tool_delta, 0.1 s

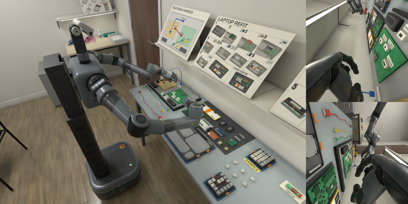R 222 761 909, 50 64 59, -64 -19 75, 8, tips 17 29 108, 25 64 109, 6 44 75, -13 41 66. L 137 766 1245, 65 70 29, -64 30 71, 12, tips 16 -27 107, 26 -66 109, 6 -45 70, -13 -42 62. Base. Camera 877, -4 62 78, 100 6 0

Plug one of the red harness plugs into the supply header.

R500500500500500500501t499500500i501501500m500500500r500500500 L528494467493512488499t501500501i499500500m500501503r500501504 B500500500
